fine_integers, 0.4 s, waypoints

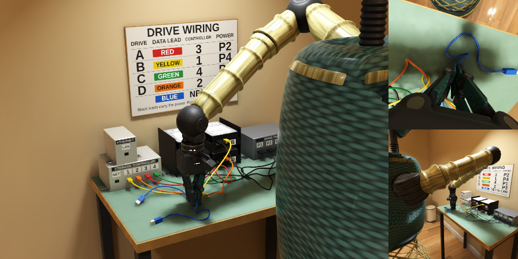R 552 78 32, 5 -1 -100, 13 99 0, 3. Base. Camera -493 692 619, 82 -49 -30, -52 -85 -3
55203,7789,3189,2050,30872,-80,287,0,0,0

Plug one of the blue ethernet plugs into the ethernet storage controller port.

55210,7752,2458,2057,30880,61,1409,5,3,1
